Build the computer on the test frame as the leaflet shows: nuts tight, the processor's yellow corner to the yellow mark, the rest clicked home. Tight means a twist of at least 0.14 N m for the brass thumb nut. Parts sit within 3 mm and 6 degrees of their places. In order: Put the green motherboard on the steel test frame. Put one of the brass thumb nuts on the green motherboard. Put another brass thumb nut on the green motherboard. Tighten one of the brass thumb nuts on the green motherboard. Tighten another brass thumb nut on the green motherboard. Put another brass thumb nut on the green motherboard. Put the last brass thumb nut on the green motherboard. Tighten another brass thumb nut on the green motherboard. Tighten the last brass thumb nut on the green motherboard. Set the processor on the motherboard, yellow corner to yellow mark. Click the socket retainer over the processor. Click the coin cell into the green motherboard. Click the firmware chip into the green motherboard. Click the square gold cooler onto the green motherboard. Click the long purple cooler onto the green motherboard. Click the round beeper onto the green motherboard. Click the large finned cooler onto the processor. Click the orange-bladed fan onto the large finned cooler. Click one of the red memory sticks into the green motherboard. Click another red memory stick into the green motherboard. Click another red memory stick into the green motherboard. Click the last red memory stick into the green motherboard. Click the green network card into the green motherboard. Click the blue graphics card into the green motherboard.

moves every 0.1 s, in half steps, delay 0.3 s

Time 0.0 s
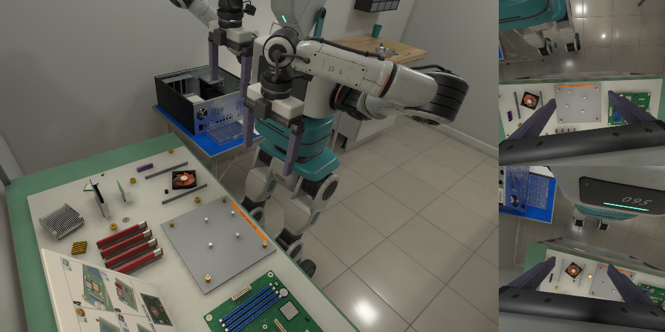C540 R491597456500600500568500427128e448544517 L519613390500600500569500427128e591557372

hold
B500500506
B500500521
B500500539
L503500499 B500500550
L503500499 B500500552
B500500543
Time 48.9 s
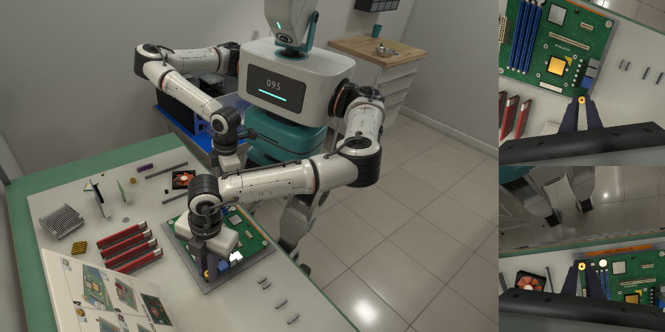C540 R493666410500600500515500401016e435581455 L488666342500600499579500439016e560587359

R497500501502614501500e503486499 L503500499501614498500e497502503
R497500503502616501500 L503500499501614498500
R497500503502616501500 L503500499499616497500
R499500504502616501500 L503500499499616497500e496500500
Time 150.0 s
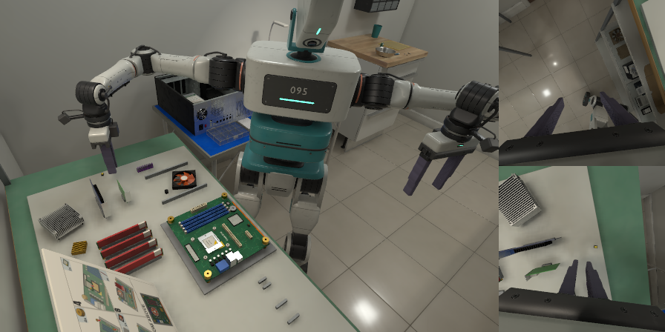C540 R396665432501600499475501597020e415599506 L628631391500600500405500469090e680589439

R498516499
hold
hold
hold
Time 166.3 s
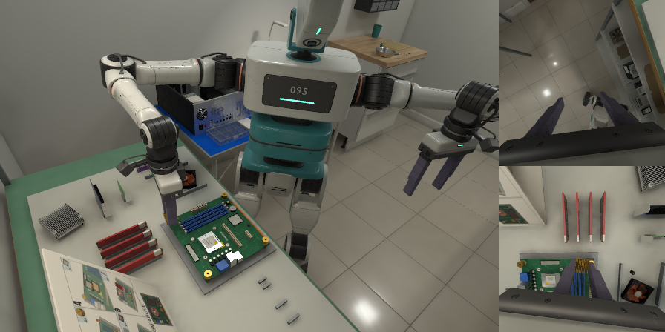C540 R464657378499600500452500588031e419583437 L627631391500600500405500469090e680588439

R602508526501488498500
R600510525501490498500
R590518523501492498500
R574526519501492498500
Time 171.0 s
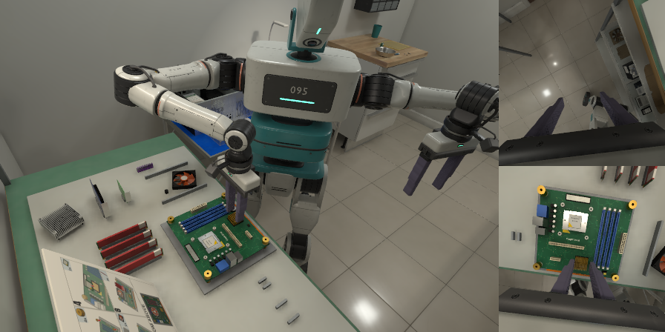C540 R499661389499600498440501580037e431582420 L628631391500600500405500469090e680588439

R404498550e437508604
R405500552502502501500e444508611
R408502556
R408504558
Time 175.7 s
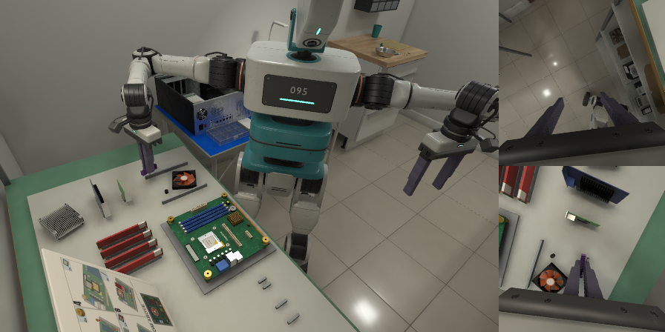C540 R429663430499600500420499561010e415600506 L627631391500600500405500469090e680588439

R553486416499456497500
R554484414498456499500
R554484414498456499500
R554486414500456500500e519464393
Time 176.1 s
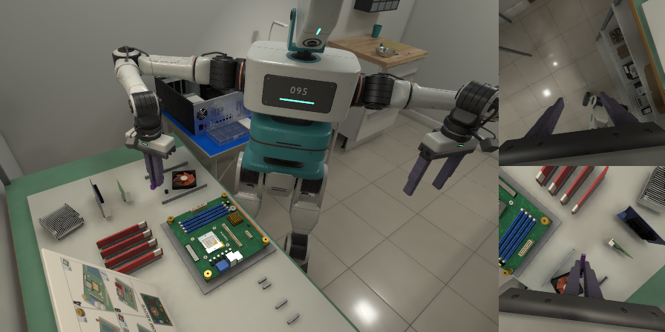C540 R441660412499600500405499531010e408593482 L627631391500600500405500469090e680588438

R552492413500456500500e526468398
R552494413498456499500
R554502414498456499500
R552506413497458501500
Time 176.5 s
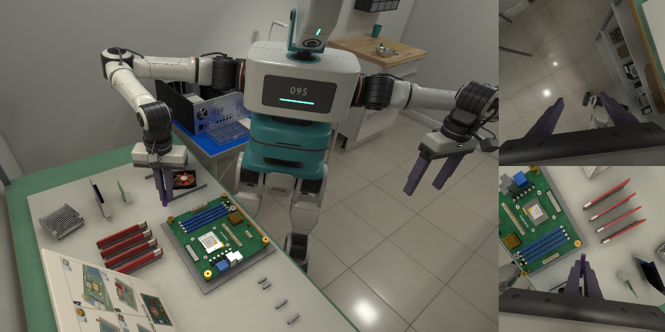C540 R455657390500600501400500493010e412584452 L628631391500600500405500469090e680589438

R552510413497458501500
R552514415498458499500
R546522424498460499500
R539526436498466499500
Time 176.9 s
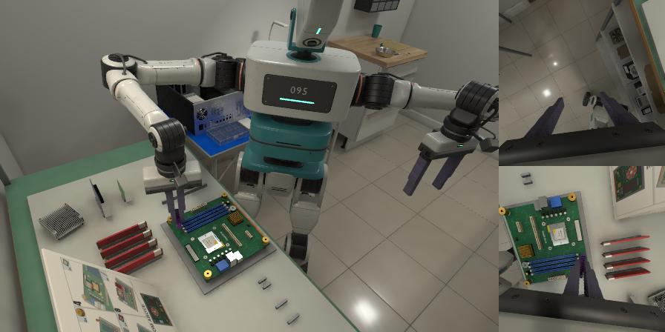C540 R466658371499600501408500461010e422583431 L628631391500600500405500469090e680588439

R522528461498480499500
R507524488e511502489
R498516499e499496502
Re500500500
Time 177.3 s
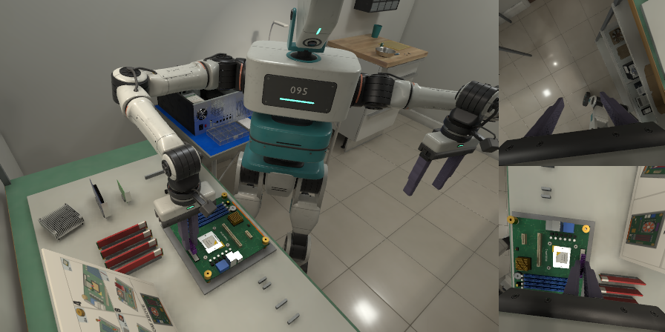C540 R475663358500600501420501440010e433586419 L628631391500600500405500469090e680588439

hold
R499500502
hold
hold
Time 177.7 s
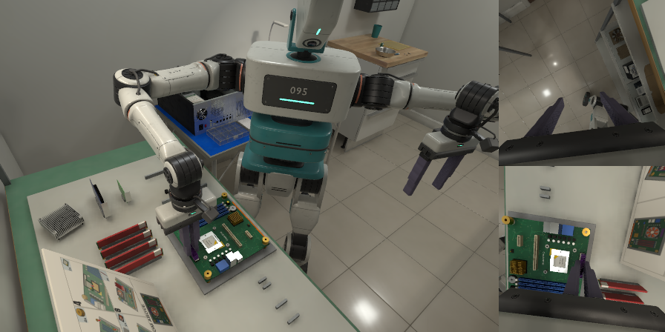C540 R475665358500600500420500440010e433585419 L627631391500600500405500469090e680589438

hold
R501502503499502497500
R503504503
R503504503499500497500
R502504501
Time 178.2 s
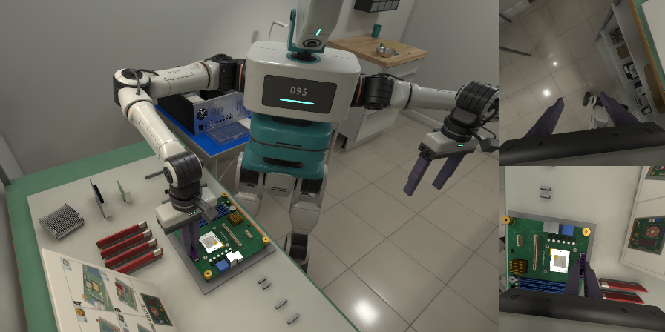C540 R475665358500600500420500440010e432585419 L628631391500600500405500469090e680589438

R500506500
R500506500
hold
hold
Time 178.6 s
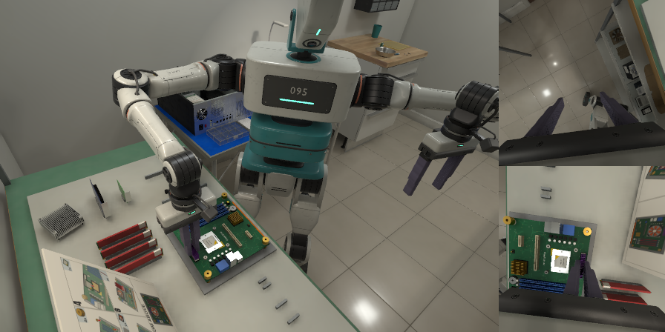C540 R475666358502600499420501441010e432586420 L628631391500600500405500469090e680589438

R499510502
R499518502
R499526502
R499534504
hold
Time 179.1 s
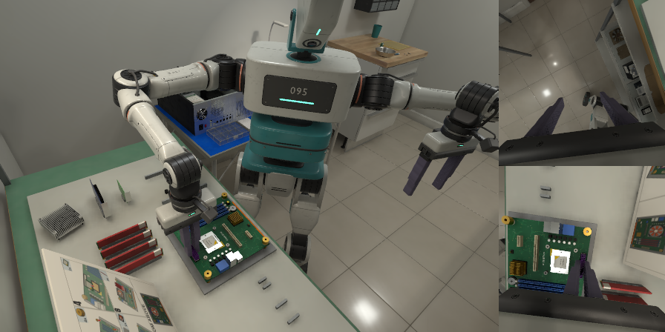C540 R475667358502600499420501441010e432586420 L628631391500600500405500469090e680589438

R500532504
hold
hold
R499518502
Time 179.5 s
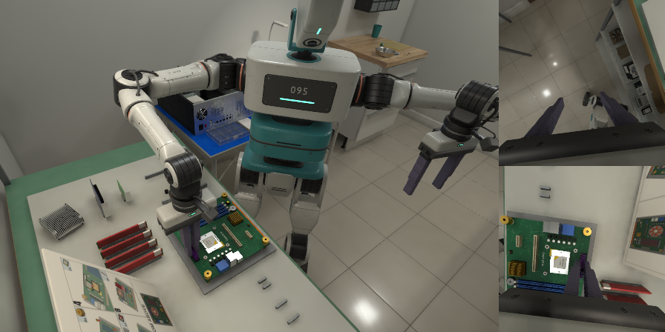C540 R475667358501600499420500441010e432587420 L628631391500600499405500469090e680589438

R500504500
R500502500
R500500500501500498510
R500500500501500498506
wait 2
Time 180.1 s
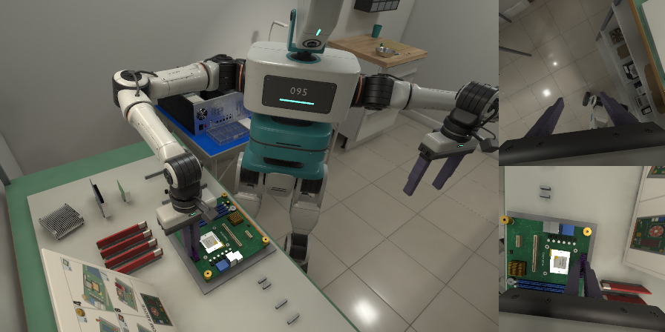C540 R475667358502600499420501440010e432587420 L628631391500600500405500469090e680589438

hold
hold
hold
hold
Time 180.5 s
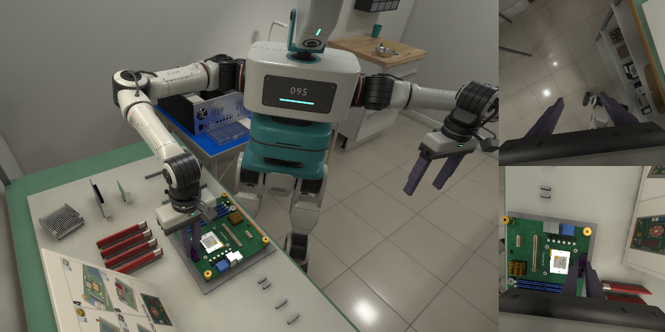C540 R475667358502600499420501441016e431587420 L627631391500600500405500469090e680589438

R500476500
R498452506500504500500
R484454534500516500500
R469470567502532501506
R457486586502542501500
R450494596502548501500
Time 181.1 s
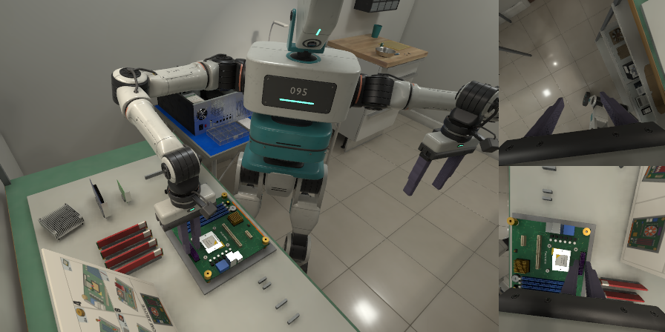C540 R475660360502600499418501443016e429584423 L628631391500600500405500469090e680589438

R449500600502550501500
R451504601502550501500
R451512599502548501500e459514602
R450520598502548501500e469516604
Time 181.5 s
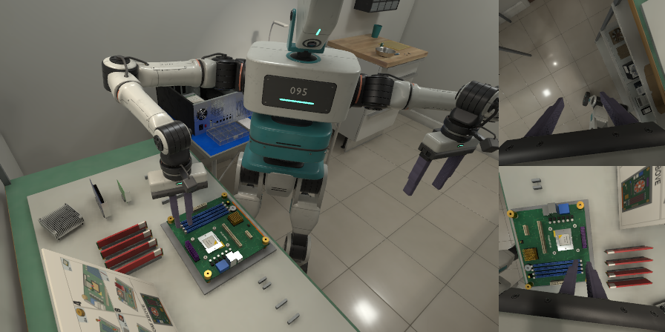C540 R465657379501600499404501472022e416584441 L627631391500600500405500469090e680589438

R450526598502548501500
R450526596503546499500
R455526590504544500500
R463526576504538501500
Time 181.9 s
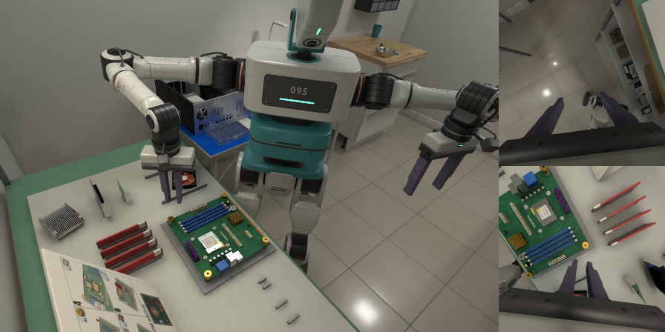C540 R454660400500600498400500509022e409588465 L628631391500600500405500469090e680589439

R478526545502522501500
R491524516
R499516502
R501506498
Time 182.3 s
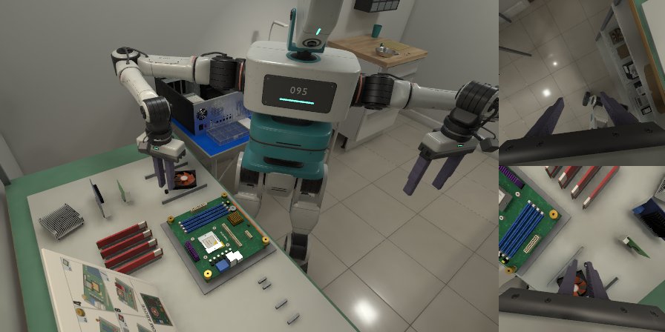C540 R445666418500600499408500538022e409594485 L627631391500600500405500469090e680589439

hold
hold
hold
R498510499
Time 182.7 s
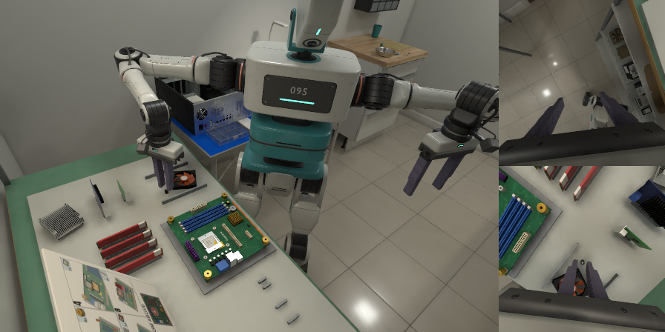C540 R445669419500600500408500539022e409594485 L628631391500600500405500469090e680589438

R498518499
R498522499
R498522499500500500500
R500516500
R500508500
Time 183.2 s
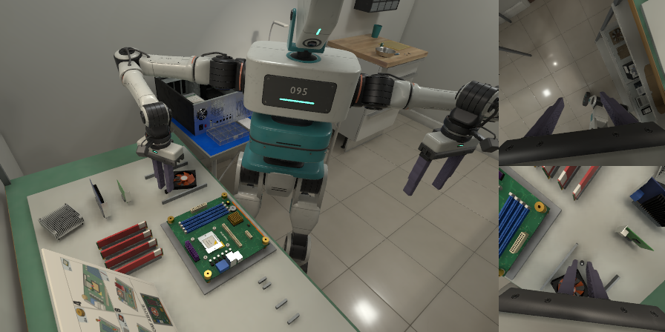C540 R444671419500600500408500539022e409594484 L627631391500600500405500469090e680589438

hold
hold
R500500500500500500478
hold
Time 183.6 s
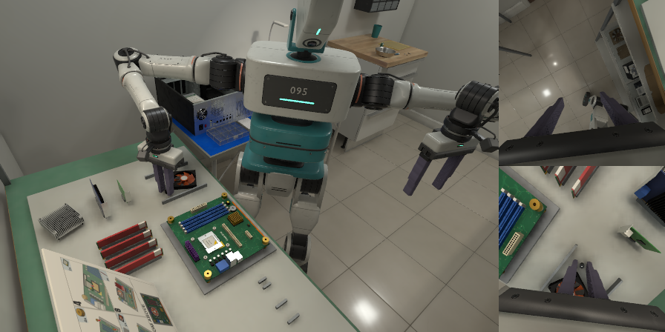C540 R444674419500600500408500539022e409594484 L627631391500600500405500469090e680589438

hold
hold
hold
hold
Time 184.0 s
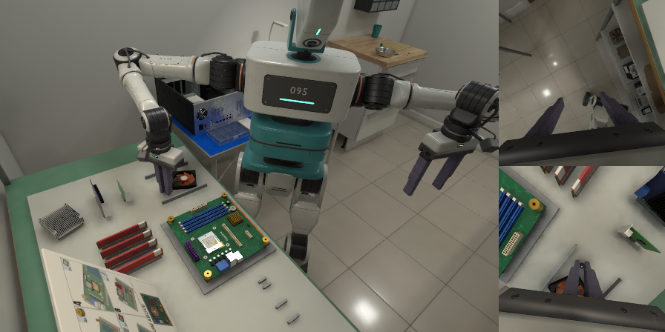C540 R444674419500600500408500539011e409594484 L628631391500600500405500469090e680589438

R500488500
R505476498
R528462485
R554454472
R577458460
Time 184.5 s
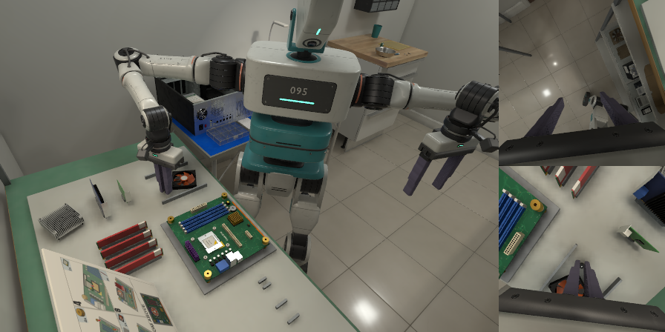C540 R445672419500600500408500539011e409594484 L627631391500600500405500469090e680589438

R588466454e510464383
R591472451
R593474451
R595482452501500498500
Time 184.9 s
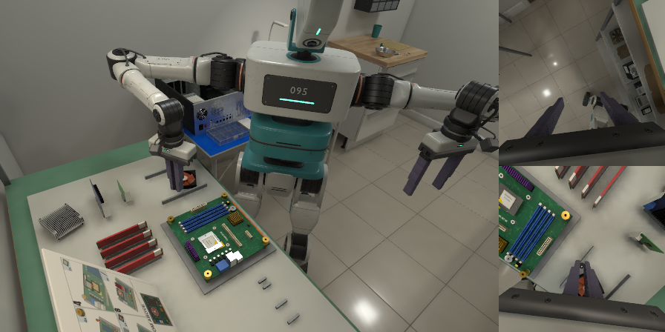C540 R457664412499600500408499539011e408591472 L627631391500600500405500469090e680589438

R596490450
R596496448e563478392
R596500448e568480402
R596502450
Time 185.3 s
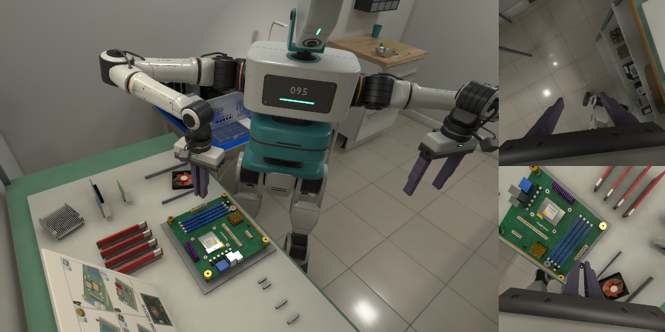C540 R480659400499600501408499539011e418582439 L627631391500600500405500469090e680589438

R596506450
R588514454
R574522461
R542526476498500499500
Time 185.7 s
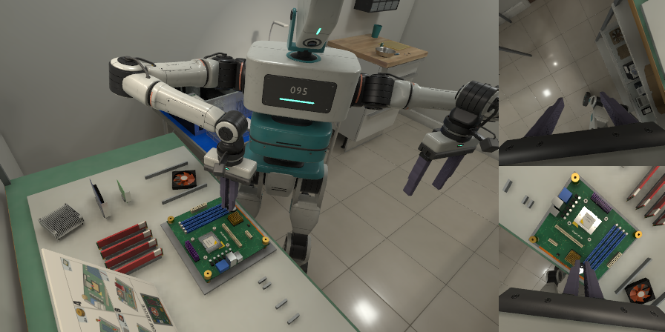C540 R502659389499600501408499539011e434580418 L628631391500600500405500469090e680588438

R512524492
R498516499
hold
hold
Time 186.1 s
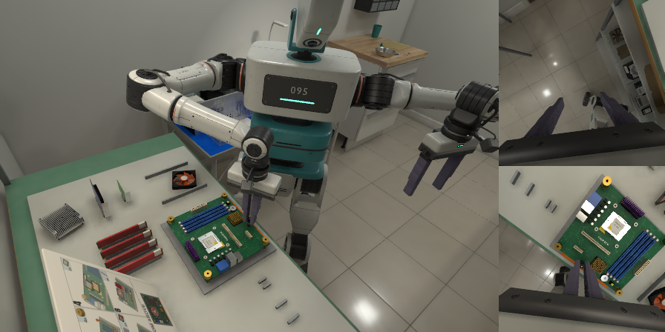C540 R512664383499600501408499539011e444582410 L628631391500600500405500469090e680588438

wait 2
R500500500501500498500
R498502499
R498504499501500498500
R500508500
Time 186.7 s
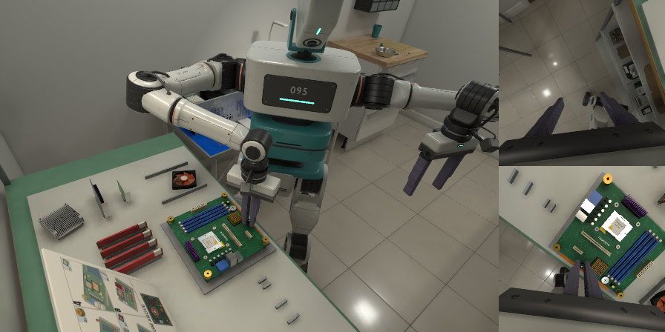C540 R512665383500600500408500539011e444583410 L627631391500600500405500469090e680588439

R501510498
R500508500
R500504500
R500502500
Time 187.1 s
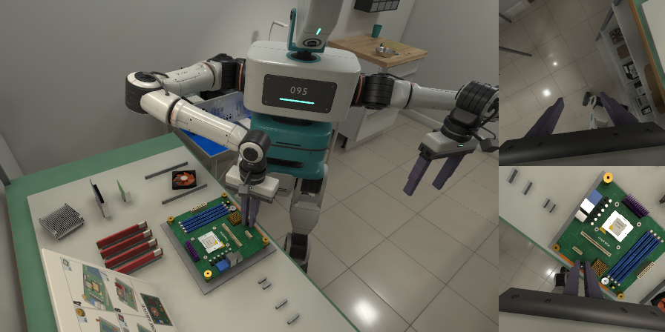C540 R512666383501600501408501539011e443584411 L627631391500600500405500469090e680588439

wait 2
R499510502
R499518502
R499526502
R497532501
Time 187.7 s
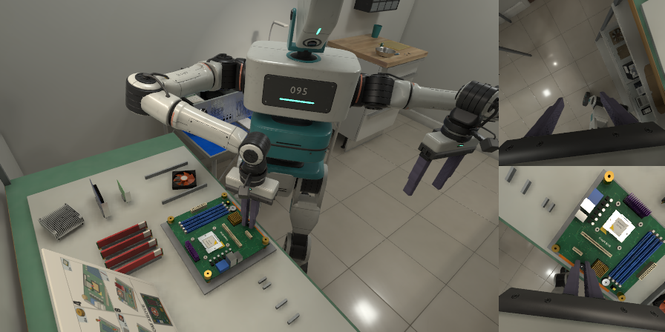C540 R512667383501600501408501539011e443584411 L628631391500600500405500469090e680588439

R497534503
hold
hold
hold
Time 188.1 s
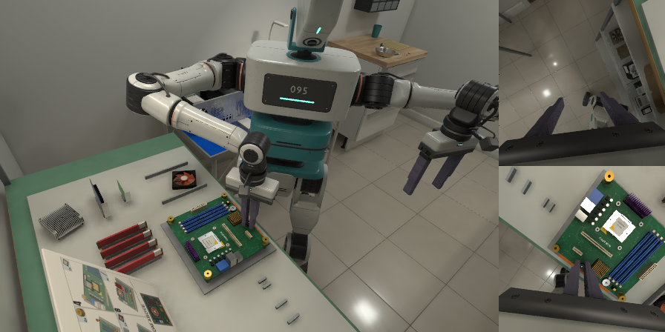C540 R512667383501600500408501539011e443584411 L628631392500600499405500469090e680588439

R499518502
R499504502
R499502502
R499500502502500501510
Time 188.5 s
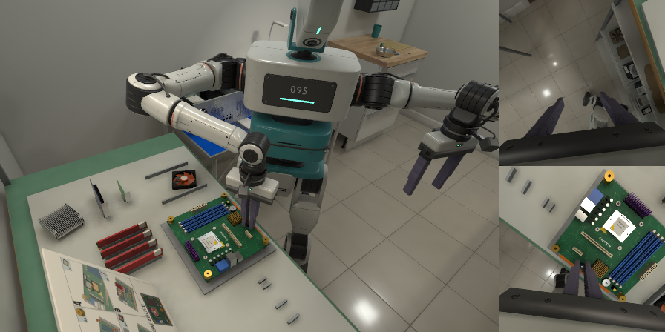C540 R512668383501600500408501539011e443585411 L628631391500600500405500469090e680589439

R499500502502500501506
hold
hold
hold
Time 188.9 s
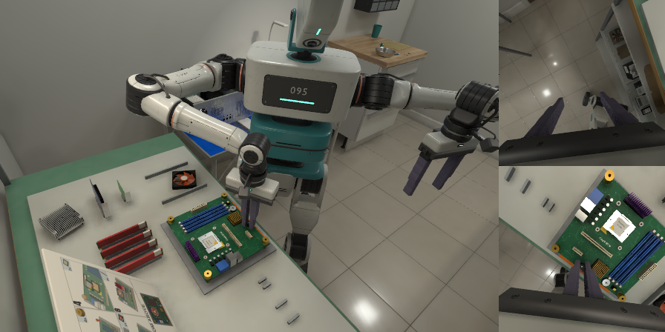C540 R512668383501600501408500539011e443585410 L628631391500600500405500469090e680589438

hold
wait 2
R500476500e499480504
R496454500
R467458497498502499500
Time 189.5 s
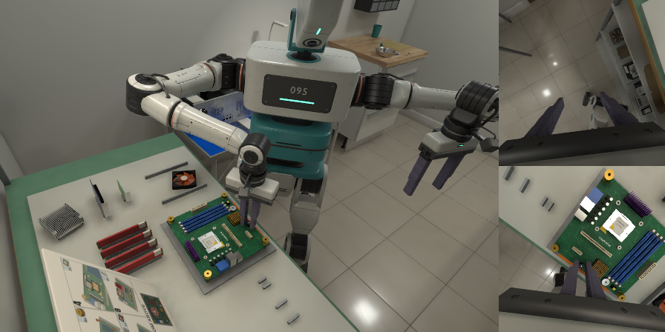C540 R512668383501600502408500539017e443585411 L627631391500600500405500469090e680588438

R432474498500504500525
R408484497500504500500
R400488496500504500540
R398490497500504500540
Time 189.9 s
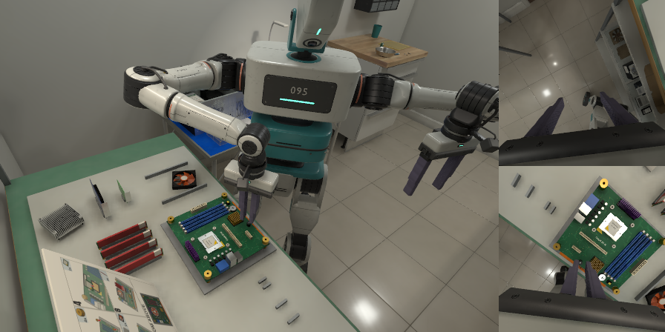C540 R507660383501600501408500540017e437580416 L628631391500600500405500469090e680589439

R398490497499504502540
R398488497501504503540e456502560
R398488497501504503533e460500562
R398488497499504502500e465504561
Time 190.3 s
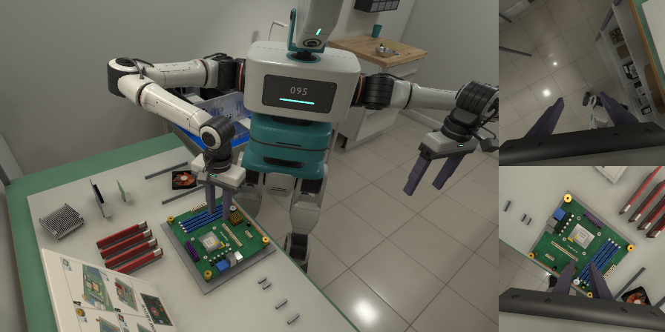C540 R485657383502600501410501543055e423581430 L628631391500600500405500469090e680589439

R396488497499506502500e470506557
R396488497e478504549
R398488497499504502500
R398488497499504502500
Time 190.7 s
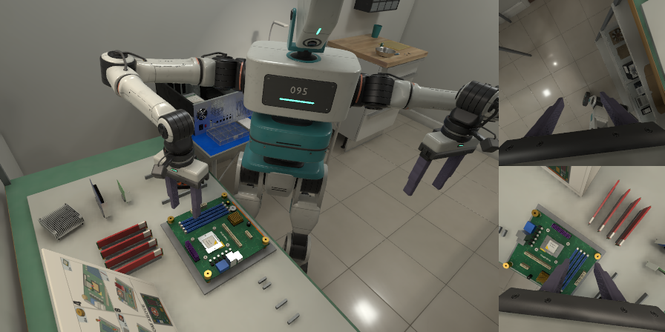C540 R462654382501600501411501546082e416582443 L628631391500600500405500469090e680589439

R398488496499506502500
R398488496
R398490497499504502500
R398496497499504502500
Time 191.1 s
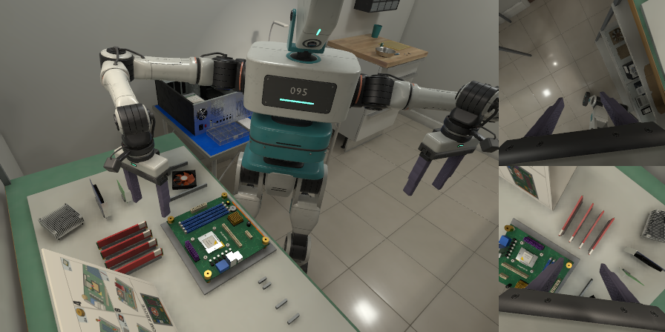C540 R442652382501600500412501548090e413584451 L627631391500600500405500469090e680589438

R396502497499504502500
R396512497501504503500e501498498
R398520497501506503500
R400524496499506502500
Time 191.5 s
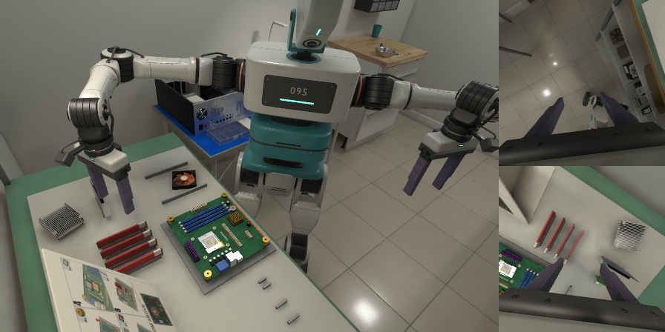C540 R417650381501600500414501552090e411586456 L627631391500600500405500469090e680589438

R403528495499504502500
R409526496499504502500
R422526496
R453526498
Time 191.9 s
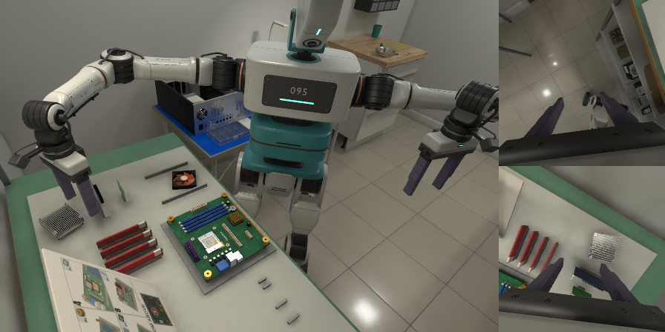C540 R397654381501600501416500554090e411586454 L628631391500600500405500469090e680589438

R484524498
R500514496
hold
hold
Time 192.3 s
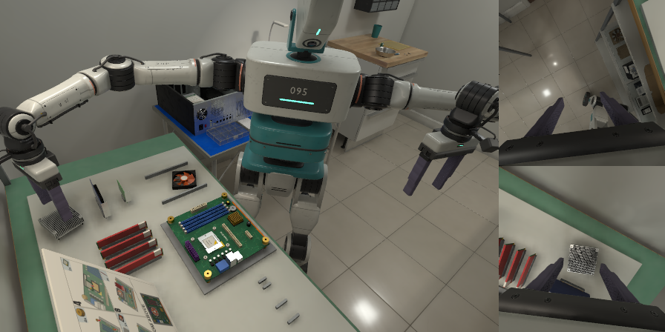C540 R381660380501600500417501556090e413588448 L627631391500600500405500469090e680589438

R500500500
hold
hold
hold
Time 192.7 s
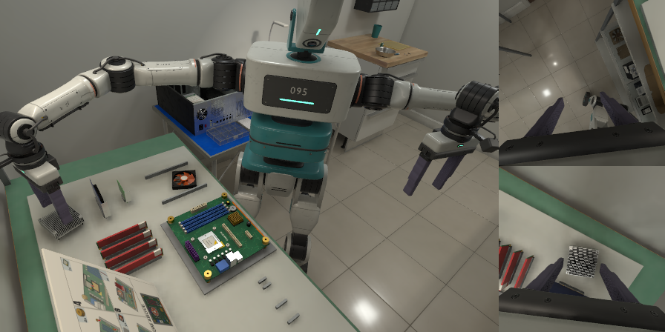C540 R381661380500600500417500556090e413589448 L627631391500600500405500469090e680589438

R500510500500502500500
R499520502
R499524502499502502500
R501526503
R500526500
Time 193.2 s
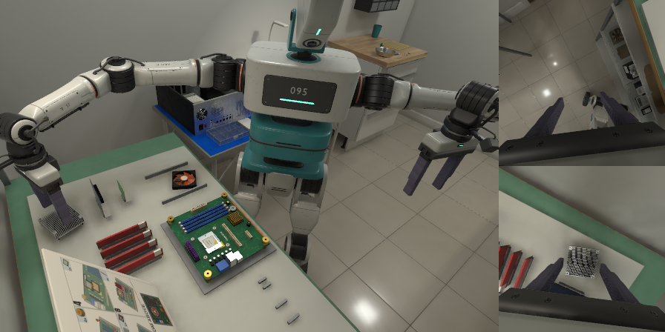C540 R381663380500600500418500557090e413589448 L628631391500600500405500469090e680589438

R500524500
R500518500
R500508500
hold
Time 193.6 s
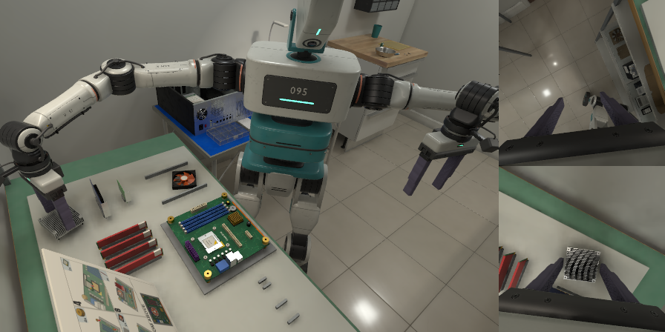C540 R381669380499600500418499557090e413591448 L627631391500600500405500469090e680589438

hold
R500500500500500500460
R500500500500500500460
R500500500500500500460
hold
R500500500500500500460
R500500500500500500490
